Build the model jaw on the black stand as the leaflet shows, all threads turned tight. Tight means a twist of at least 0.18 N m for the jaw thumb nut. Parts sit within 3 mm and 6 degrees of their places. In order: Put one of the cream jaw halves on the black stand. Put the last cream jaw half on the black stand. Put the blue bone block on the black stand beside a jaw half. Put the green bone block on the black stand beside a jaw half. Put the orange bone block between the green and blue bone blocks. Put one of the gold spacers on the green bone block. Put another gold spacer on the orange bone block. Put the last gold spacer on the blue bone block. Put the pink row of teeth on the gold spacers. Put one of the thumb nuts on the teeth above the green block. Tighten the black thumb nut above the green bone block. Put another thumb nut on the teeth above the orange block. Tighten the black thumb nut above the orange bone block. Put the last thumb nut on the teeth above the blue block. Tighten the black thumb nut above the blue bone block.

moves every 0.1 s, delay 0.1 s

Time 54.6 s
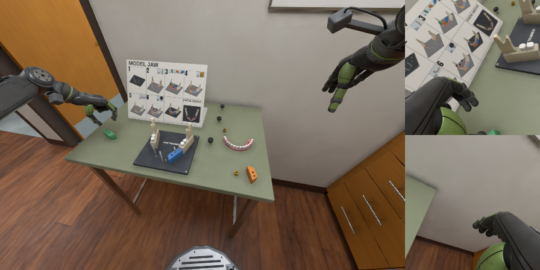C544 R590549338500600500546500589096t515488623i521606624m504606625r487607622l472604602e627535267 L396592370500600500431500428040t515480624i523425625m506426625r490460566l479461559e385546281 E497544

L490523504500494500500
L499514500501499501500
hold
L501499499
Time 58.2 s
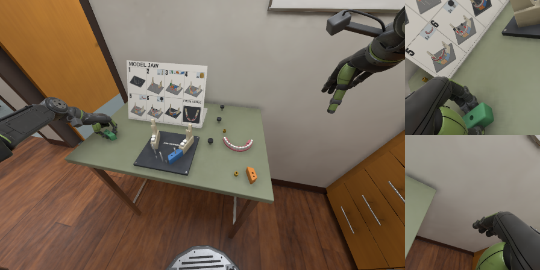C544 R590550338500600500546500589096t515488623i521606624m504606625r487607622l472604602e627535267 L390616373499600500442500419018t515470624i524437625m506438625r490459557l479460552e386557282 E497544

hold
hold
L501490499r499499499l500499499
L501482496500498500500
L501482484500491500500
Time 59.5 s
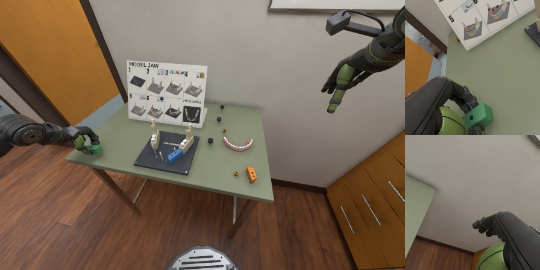C544 R590550338500600500546500589096t515488623i521606624m504606625r487607622l472604602e627535267 L392606339499600501509501400018t515470624i524437625m506438625r490458556l478458551e369550245 E497544

L518490467499465500500
L522489476499465501500
L529490487499466501500e507485538
L535491496499465500500e515478558
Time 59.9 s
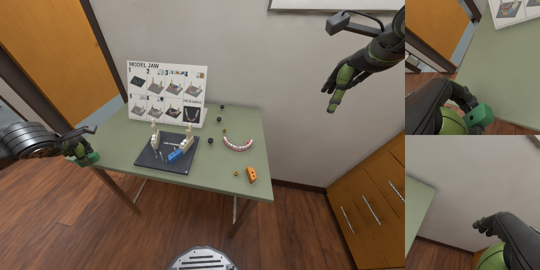C544 R590550338500600500546500589096t515488623i521606624m504606625r487607622l472604602e627535268 L400601326499600501557501418018t515470624i524437625m506438625r490458556l478458551e368551242 E497544

L541490506499465500500e525476572
L547491515498465501500e537479581
L551491521498465501500e550478580
L554491523499465500500e560473571
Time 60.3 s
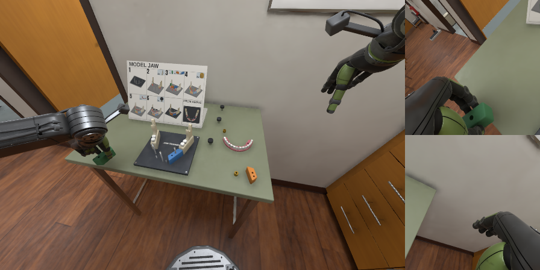C544 R590550338500600500546500589096t515488623i521606624m504606625r487607622l472604602e627535267 L415598329499600501587501452018t515470624i524437625m506438625r490458556l478458551e378542269 E497544

L553490523499465500500e567469559
L552489522500465501500e571470547
L547490520500469501500e567478535
L541492518500473500500e561484525
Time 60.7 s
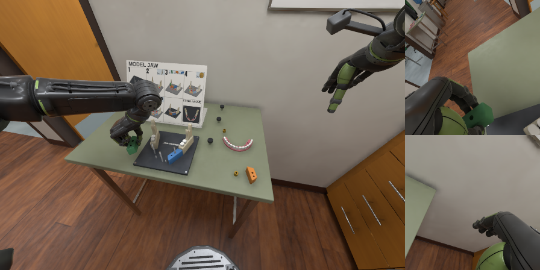C544 R590549338500600500546500589096t515488623i521606624m504606625r487607622l472604602e627535267 L440593340498600500600502508018t515470624i524437625m506438625r490458556l478458551e405529295 E497544

L528497512501481499500e543492515
L515503506501489499500e525498508
L505504502500495499500
hold
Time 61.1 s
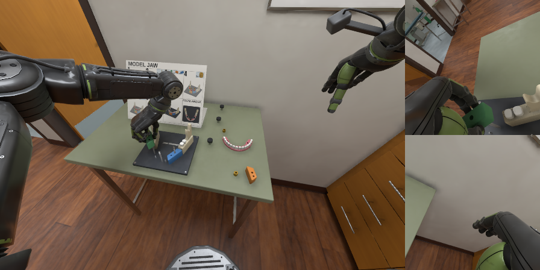C544 R590549337500600500546500589096t515488623i521606624m504606625r487607622l472604602e627535267 L450593345498600500595502532018t515470624i524437625m506438625r490458556l478458551e424525302 E497544

hold
hold
hold
hold
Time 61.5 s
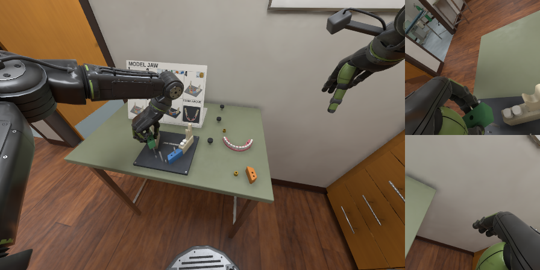C544 R590549338500600500546500589096t515488623i521606624m504606625r487607622l472604602e627535267 L451593345499600500595501533018t515470624i524437625m506438625r490458556l478458551e425525303 E497544

hold
L497499499
hold
hold
hold
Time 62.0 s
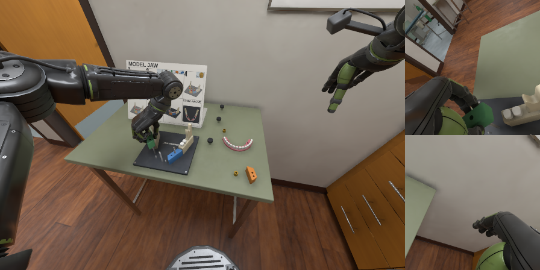C544 R590549338500600500546500589096t515488623i521606624m504606625r487607622l472604602e627535267 L450593345499600500595501533018t515470624i524437625m506438625r490458556l478458551e425525303 E497544

L499500499
L499500500501499501500e505498501
L499501500501498501500e507496501
L499502499t501476492i498513496m500513495r500499500e506496500
L498504499e505498501
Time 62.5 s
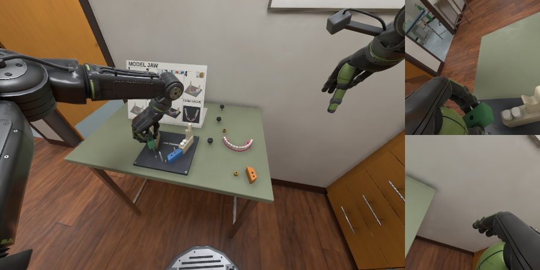C544 R590549338500600500546500589096t515488623i521606624m504606625r487607622l472604602e627535267 L450594346498600500594502534018t515470624i524437625m506438625r490458556l478458551e426525303 E497544

L499505499
L499505499
L499505499
L499505499
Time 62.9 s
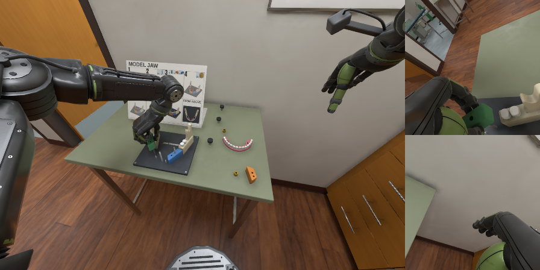C544 R590549338500600500546500589096t515488623i521606624m504606625r487607622l472604602e627535267 L450596346498600501594502534018t514471624i524438625m507438626r490457556l478458551e427524303 E497544

L499505498
L499505499
L499504499t503475491
L499504499
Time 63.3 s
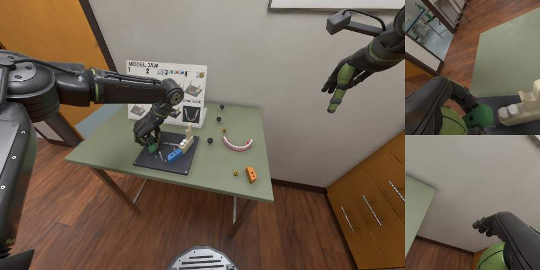C544 R590549338500600500546500589096t515488623i521606624m504606625r487607622l472604602e627535267 L450598346498600501594502534018t514471624i524438625m507437626r490457556l478458551e427526303 E497544

L499505499
L499505499
L500505499
L500504499
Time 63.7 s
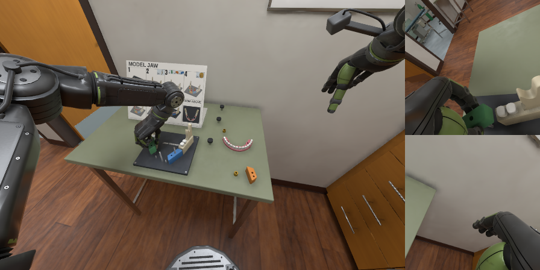C544 R590550338500600500546500589096t515488623i521606624m504606625r487607622l472604602e627535267 L450601346498600500594502534018t514471624i524438625m507437626r490457556l478458551e427527304 E497544

L499504499t504475491
L499505499
L499505499
L499505499
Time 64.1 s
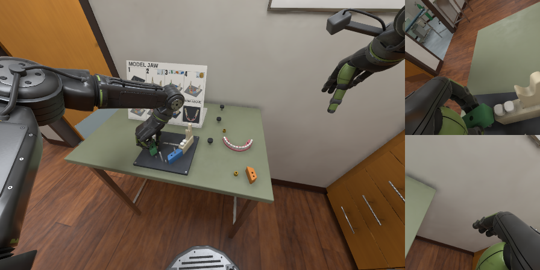C544 R590549338500600500546500589096t515488623i521606624m504606625r487607622l472604602e627535267 L450603346498600501594502534018t514471624i524438625m507437626r490457556l478458551e427528304 E497544

L500506499
L499499499
hold
hold
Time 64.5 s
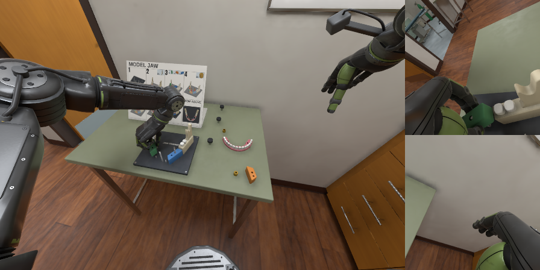C544 R590550338500600500546500589096t515488623i521606624m504606625r487607622l472604602e627535267 L450604346498600501594502534018t514471624i524437625m507437626r490457556l478458551e427529305 E497544

Lt505475491
hold
L499499499
L500500500499499500500
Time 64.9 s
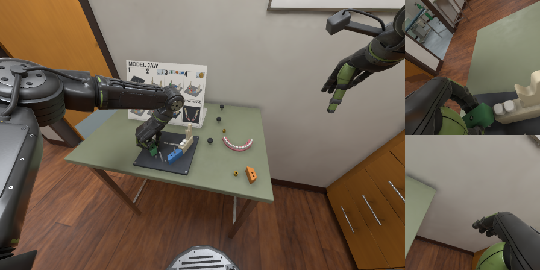C544 R590550338500600500546500589096t515488623i521606624m504606625r487607622l472604602e627535267 L450604346498600501594502534018t515471624i524437625m507438626r490457556l478458551e427529304 E497544

L500502500497498499500
L499504500
L499505500499499499500
L499505500
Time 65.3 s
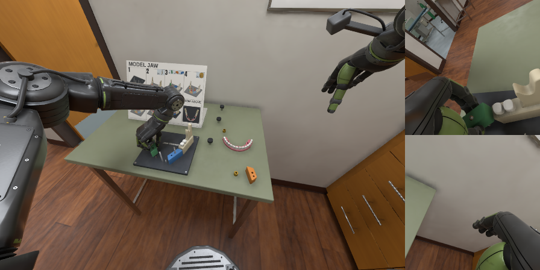C544 R590549338500600500546500589096t515488623i521606624m504606625r487607622l472604602e627535267 L450605346499600498593502536018t515471624i524437625m507438626r490457556l478458551e427530305 E497544

L499504500
L499504500
L499505500
L499505499
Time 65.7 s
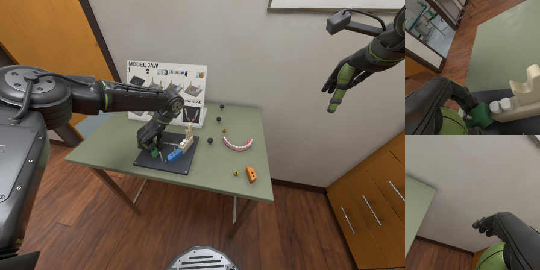C544 R590549338500600500546500589096t515488623i521606624m504606625r487607622l472604602e627535267 L450607346499600497593502536018t515471624i524437625m507437626r490457556l478458551e428532306 E497544

L499505499
L499505499
L499505499
L499504499
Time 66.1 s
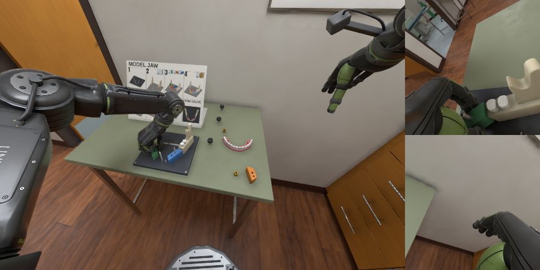C544 R590550338500600500546500589096t515488623i521606624m504606625r487607622l472604602e627535267 L450610346499600497593502536018t515471624i524437625m507438626r490457556l478458551e428533306 E497544

L499504499
L499505499
L499505499
L499503499
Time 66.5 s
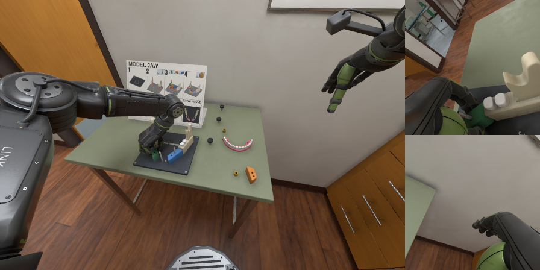C544 R590550338500600500546500589096t515488623i521606624m504606625r487607622l472604602e627535267 L450612346499600497593502536018t515471624i524437625m507438626r490457556l478458551e428535306 E497544

hold
hold
hold
L499499499
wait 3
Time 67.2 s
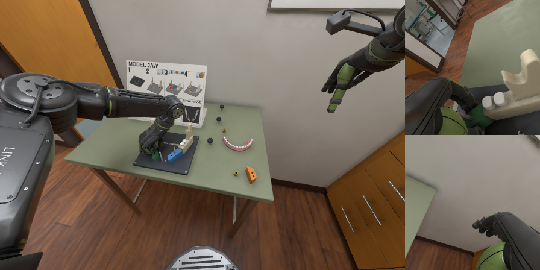C544 R590550338500600500546500589096t515488623i521606624m504606625r487607622l472604602e627535267 L450613346499600497593502536018t515471624i524437625m507438626r490457556l478458551e428535306 E497544

hold
L499499499
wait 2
Lt503482495i499508498m499510496
L499500499t501495499i500502499m500503499
L499501500t500501500i500499500m500499500
Lt500503500i500497500m500496500
Lt500505500i500495500m500493500
L499501499t500507500i500492500m500491499r500500503l500501501
Lt500504500i500495500m499495499r500501504l501502505
Lr500502507l500502504
